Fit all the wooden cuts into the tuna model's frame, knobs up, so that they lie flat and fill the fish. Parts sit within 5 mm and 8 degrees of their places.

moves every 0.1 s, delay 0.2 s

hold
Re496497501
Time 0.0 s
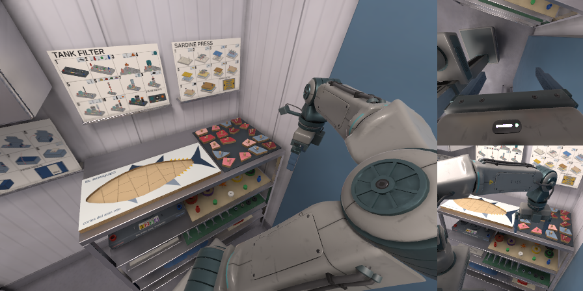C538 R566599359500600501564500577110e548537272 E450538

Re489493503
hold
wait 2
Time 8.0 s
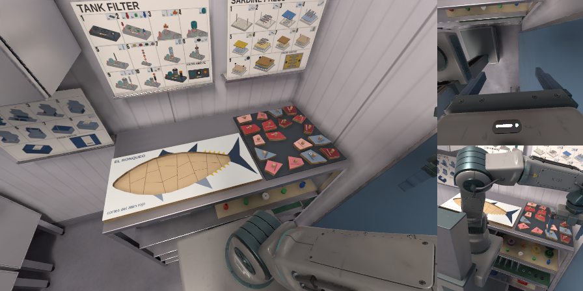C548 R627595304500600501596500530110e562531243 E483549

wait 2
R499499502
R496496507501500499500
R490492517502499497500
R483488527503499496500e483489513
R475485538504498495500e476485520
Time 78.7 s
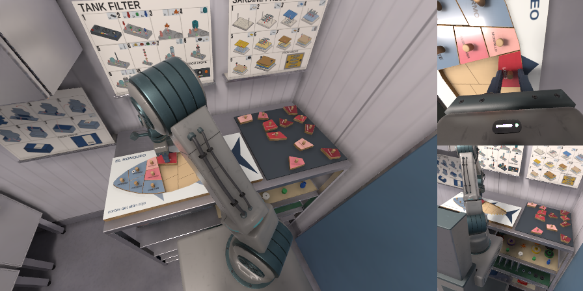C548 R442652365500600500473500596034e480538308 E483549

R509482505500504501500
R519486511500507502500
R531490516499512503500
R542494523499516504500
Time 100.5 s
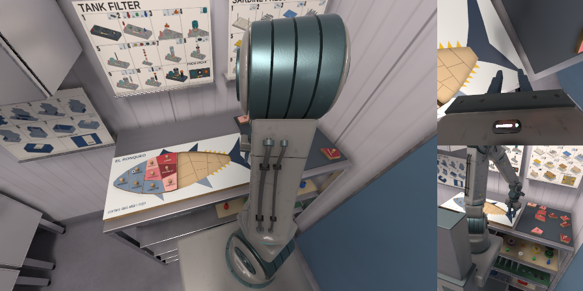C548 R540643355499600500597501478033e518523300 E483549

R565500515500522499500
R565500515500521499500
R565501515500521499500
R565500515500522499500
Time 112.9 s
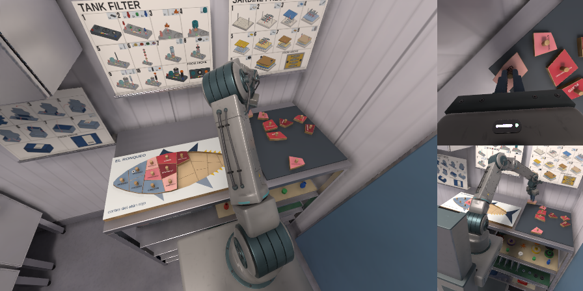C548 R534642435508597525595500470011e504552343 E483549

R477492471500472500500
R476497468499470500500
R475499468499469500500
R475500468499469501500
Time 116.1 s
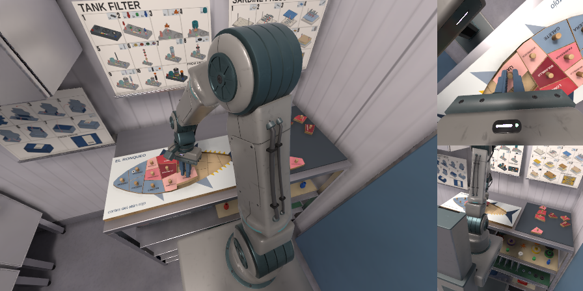C548 R467645338492597475405500530011e510525305 E483549

hold
R501504499e496501499
R501508497
R501510498
R501509500
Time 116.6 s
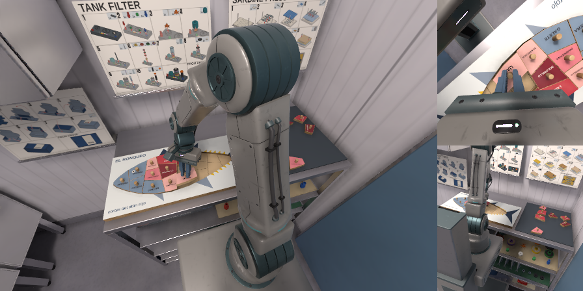C548 R467647338492597475405500530011e509526305 E483549

R500508499
R499507497
R500505498
R500504500
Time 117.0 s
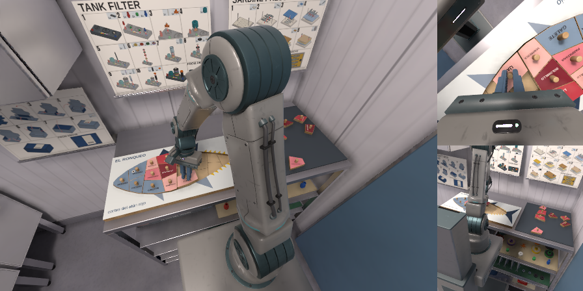C548 R467650337492597475405500530011e508527308 E483549

R500502500
hold
hold
R500501500500501500522
hold
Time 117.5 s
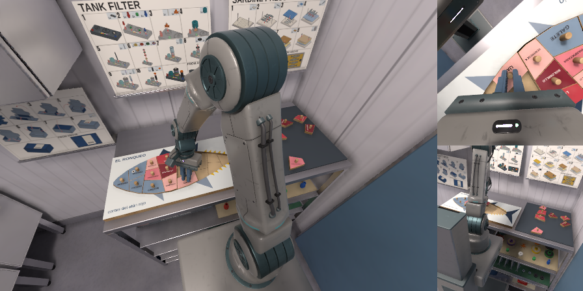C548 R467652337492597475405500531011e508527308 E483549

R500500500500500500500
hold
R500495500
R500488500
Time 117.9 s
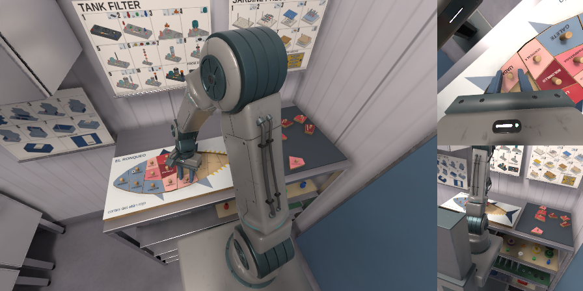C548 R467652337492597475405500531033e508527308 E483549

R503483502500502500500
R508482506500505500500
R515486513501509499500
R523490521502515499500
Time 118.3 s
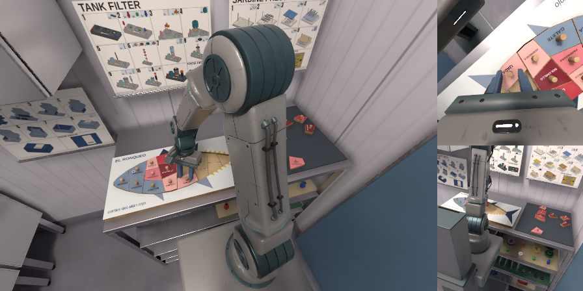C548 R468646337491597476406500533033e510525304 E483549

R532494529502521499500
R541498536502526498500
R545500540503528498500
R546501541503529497500
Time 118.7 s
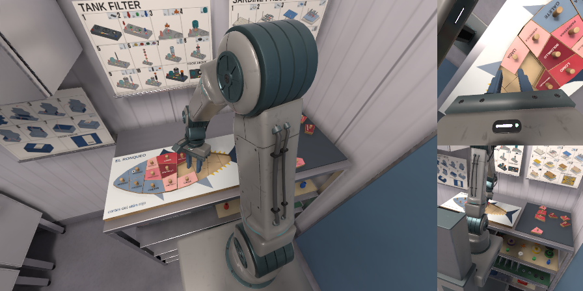C548 R479643347487597481417500555033e515524303 E483549

R547500540502529497500
R547500541502529497500
R547500541502530496500
R547500541502530496500
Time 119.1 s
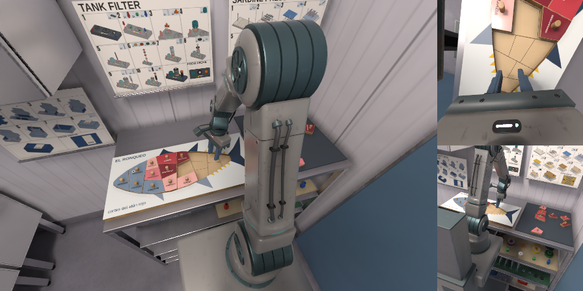C548 R499643365484598490447500585033e519525308 E483549

R547500540501529496500
R548501540501529496500
R548501540501529496500e501513525
R548500540500529496500
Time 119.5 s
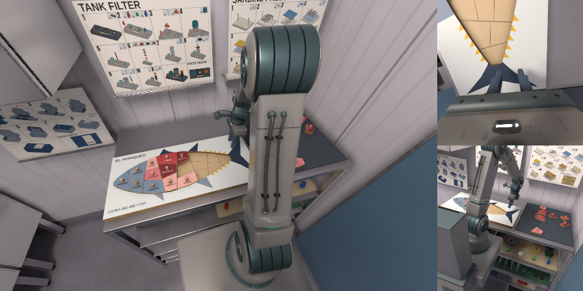C548 R519643382487599498488501599033e522529317 E483549

R547500540500529496500
R548500539500530496500
R548500539499529496500
R547500539499529497500
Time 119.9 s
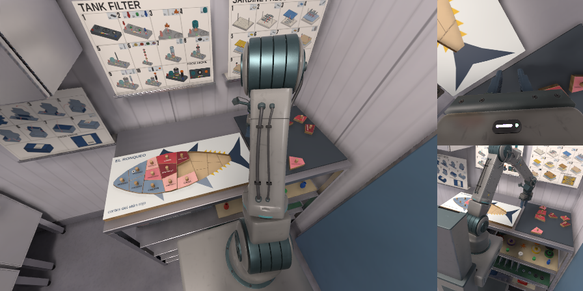C548 R539643400493600502532500595033e523537329 E483549

R545501536499527497500
R539500531498524497500
R531501525499519498500
R522505519500514499500
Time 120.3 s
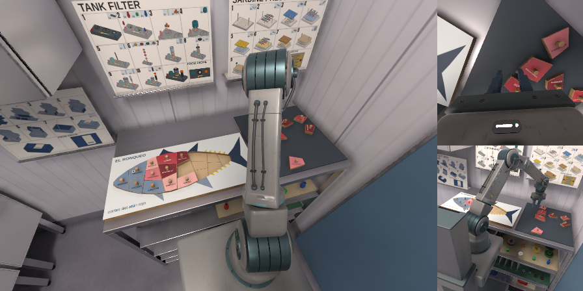C548 R558643415498600501567500574033e528549343 E483549

R516508512500510499500
R510508508499506499500
R505506505500503500500
R502503502
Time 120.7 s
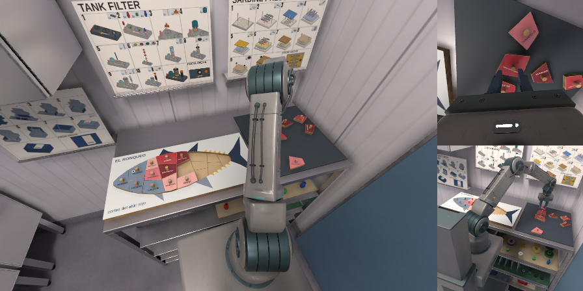C548 R567645423500600500580500560033e531556349 E483549

hold
hold
hold
R498507499
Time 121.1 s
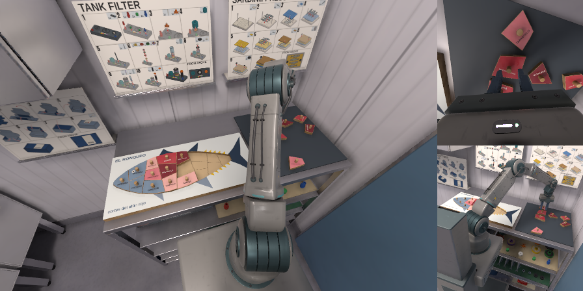C548 R568646424499600500581500558033e532557350 E483549

R497515499e494505505
R497517500e495507506
R499514500
R501509499
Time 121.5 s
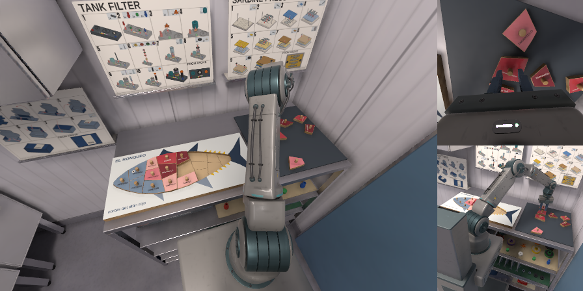C548 R567651423499600500581500558033e530559351 E483549

R501504500500500499467
hold
R499499500500500500500
hold
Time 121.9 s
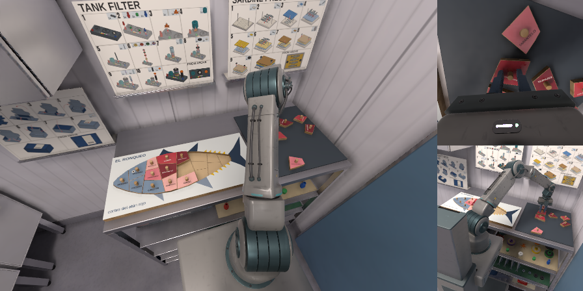C548 R567654423500600500581500558012e530560352 E483549

R500498500
R500491500
R500483499
R496478496
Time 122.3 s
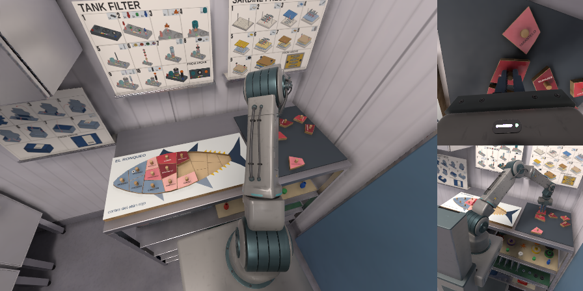C549 R567652423500600500581500558012e530559351 E483549

R490477493
R480477487
R470481480500499500500
R458487472
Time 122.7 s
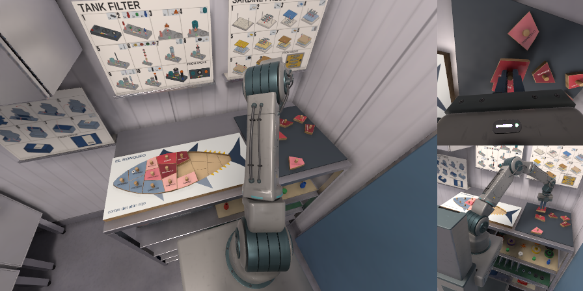C549 R563643420500600500581500558012e527552346 E483549

R450492467499499500500
R447496464499498500500
R447498463
R447500463499498500500e477480467
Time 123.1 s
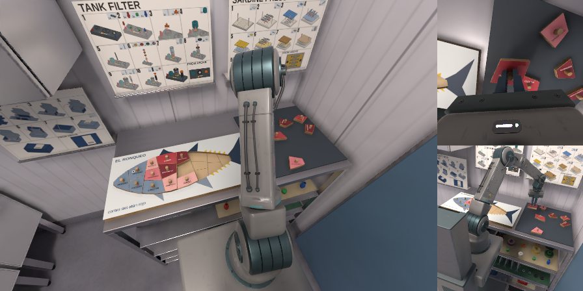C548 R543639407500600500580500560012e517540333 E483549

R447500464e479482468
R447500464500498500500e483484468
R447499464
R447499464
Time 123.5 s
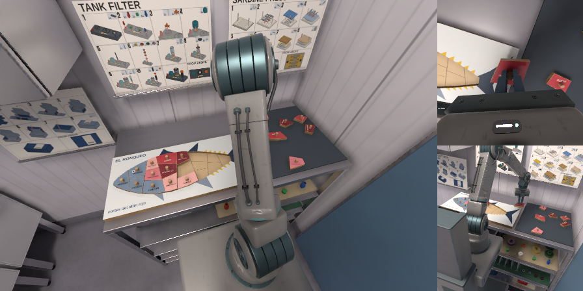C548 R521639391500600500579499562012e509532319 E483549

R447500465499498500500
R447500464
R447500464500498501500
R447500464
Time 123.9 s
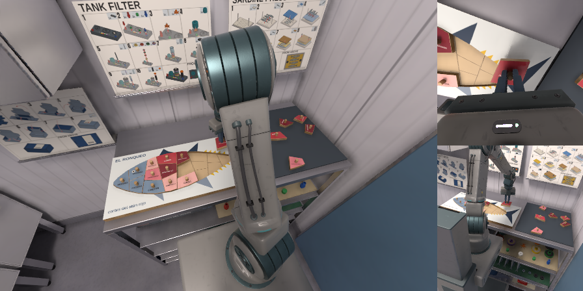C548 R498639376501600500577499564012e505527306 E483549

R447500465500499500500
R452502468499499500500
R458505472499498500500
R468509478
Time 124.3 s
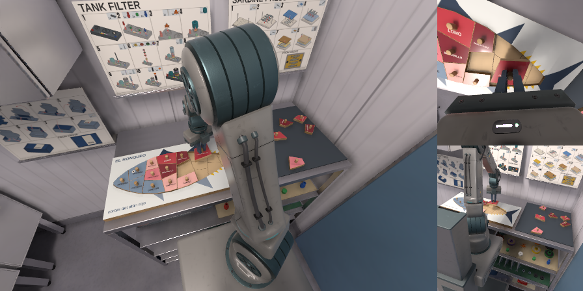C548 R476639361500600500576499565012e502525298 E483549

R475512483
R483513489
R490512493
R496507497e493503500
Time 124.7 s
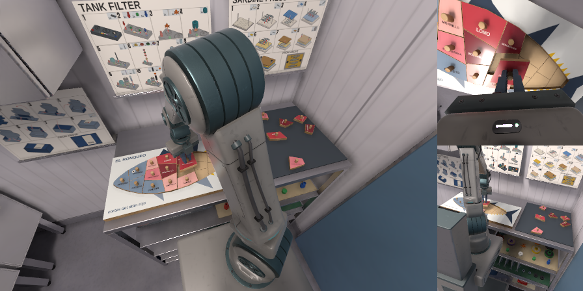C548 R465644353501600500575500566012e497526297 E483549

R499502499e496501498
hold
hold
R500505502
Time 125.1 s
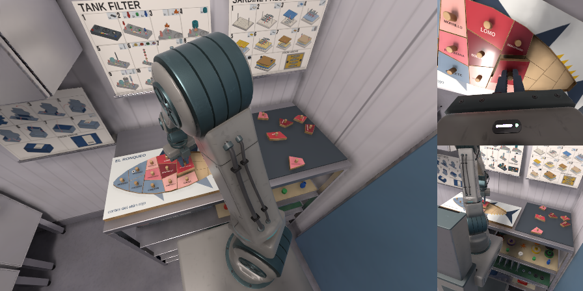C548 R464646352500600500575500566012e495527297 E483549

R500510503
R500511502
R500510500
R498508498500499501500
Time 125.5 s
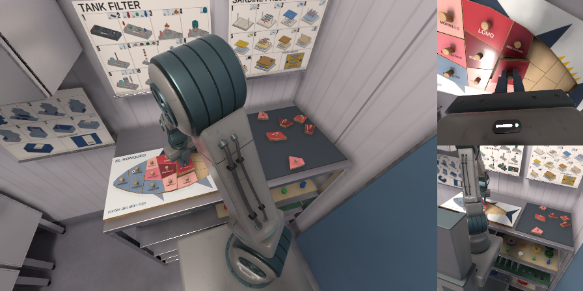C548 R464649353500600500575500566012e493528298 E483549

R496507498
R497505499500499500500
R499503499
hold
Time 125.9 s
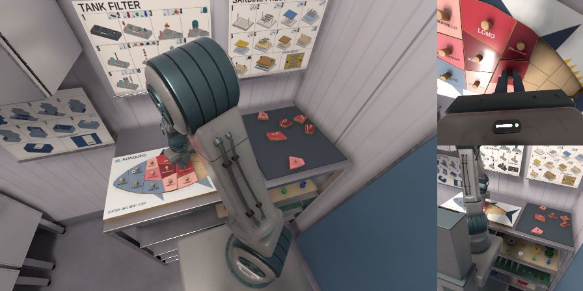C548 R463652352500600500575500567012e491529300 E483549

hold
R500500500
hold
R500500500500500500521
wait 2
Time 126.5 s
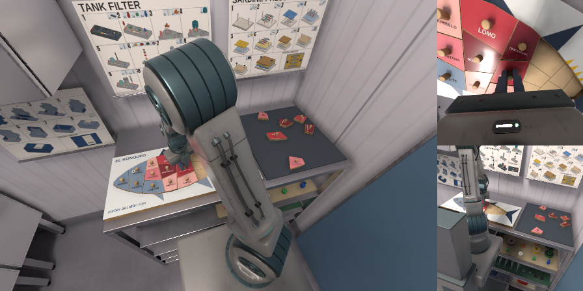C548 R462653352500600500574500567020e491529300 E483549

hold
R500499500
R501492500
R502484501
R506481503500503500500
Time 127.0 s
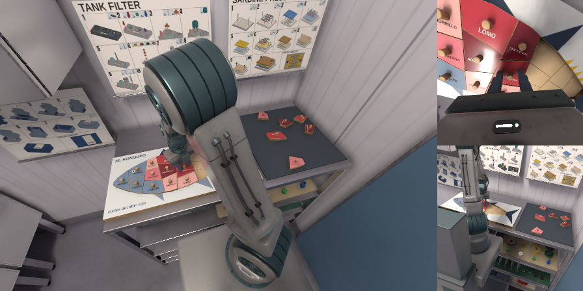C548 R463652352500600500574500567033e492529299 E483549

R513484506500507500500
R524489511500512500500
R535493516500517500500
R546496521500523500500
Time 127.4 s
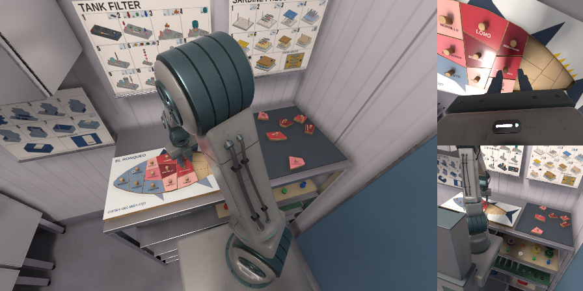C548 R468645355500600500581500559033e497526297 E483549

R553498524500527500500
R556500526500528500500
R557500526500528499500
R557500526500528499500e502505517
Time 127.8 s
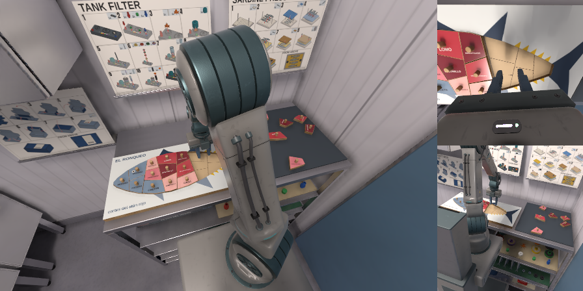C548 R489644365499600500597501526033e502526301 E483549

R557500526500529500500
R557500526500529500500
R557500527500528499500
R556500526500528499500
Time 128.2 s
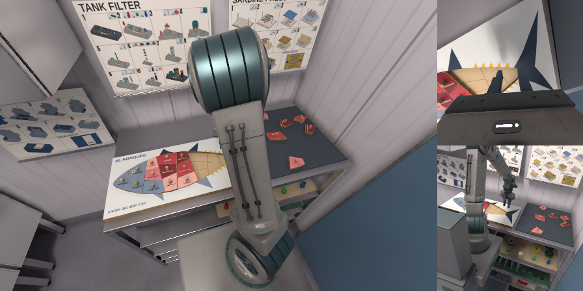C548 R514644376499600500599501484033e504529310 E483549

R556500526501528499500
R557500526501528500500
R557500526500529500500e509520534
R557500526500529500500e510523536
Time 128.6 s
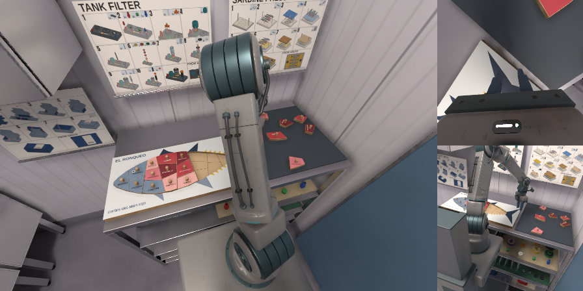C548 R538644388500600500584500445033e507534323 E483549

R555500526500527499500
R550500522501524499500
R542501519501521500500
R531503515501516500500
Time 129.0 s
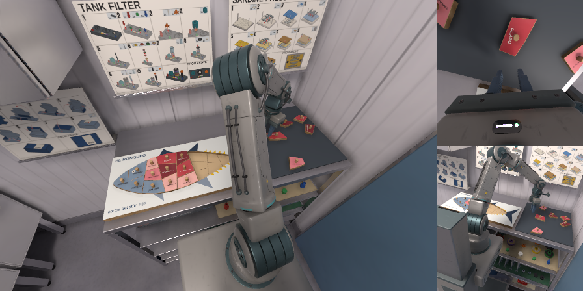C549 R561644398500600500556500417033e513544337 E483549

R523505511500512500500
R515506507500508500500
R509506504500504500500
R504504501
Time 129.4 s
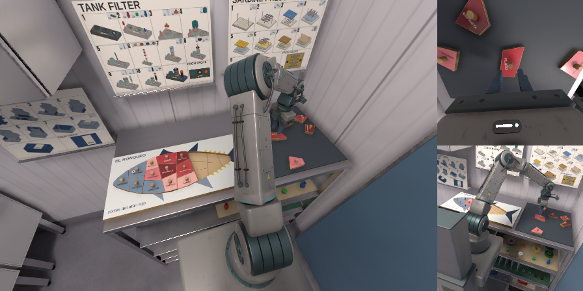C548 R572646403500600500538500408033e518550344 E483549

hold
R500500500501500499500
hold
R499500500500500500500
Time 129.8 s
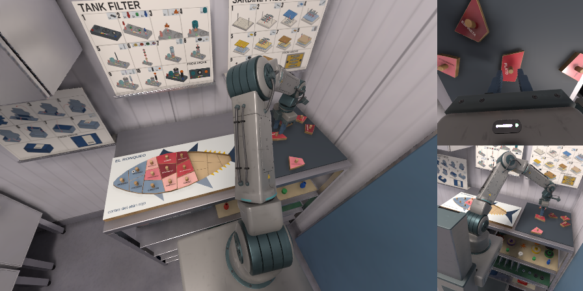C548 R573647404500600500537500407033e519551345 E483549

hold
R500500500
R500501500
R500507500
R500513499
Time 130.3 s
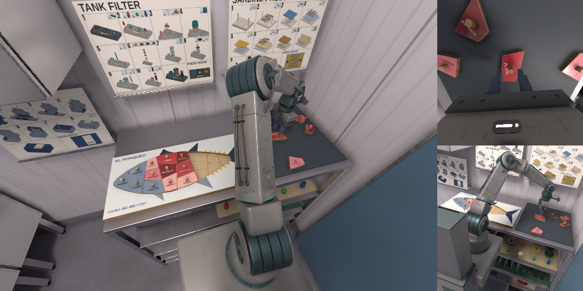C548 R573647404500600500537500407033e519551345 E483549

R501515499
R501513499
R500509500
R500504500500500500467
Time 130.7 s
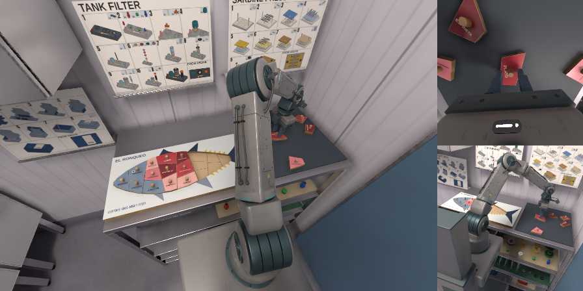C548 R573652403500600500537500407033e519553347 E483549

R500501500
hold
hold
R500498500
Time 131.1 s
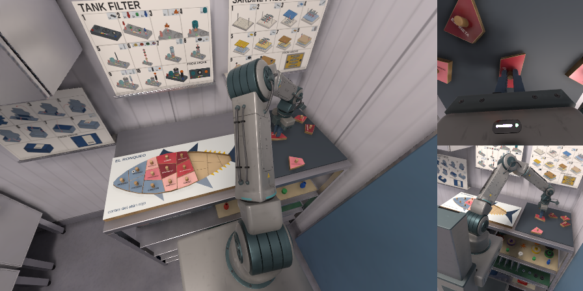C548 R573654404500600500537500407011e519554347 E483549

R500491500
R499483500
R497478499500498500500
R494477498500494500500
R487478496500489500500
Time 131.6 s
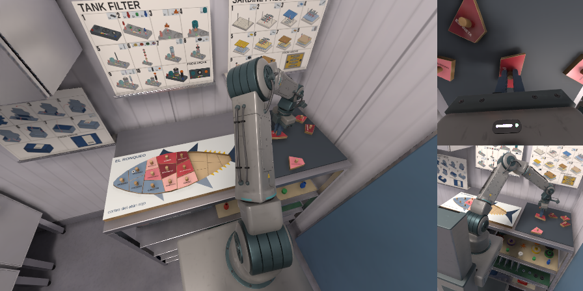C548 R572649404500600500537500407011e519551345 E483549

R480481493500483500500e489485484
R473487490500476500500
R468493488500471500500
R466497488500469500500
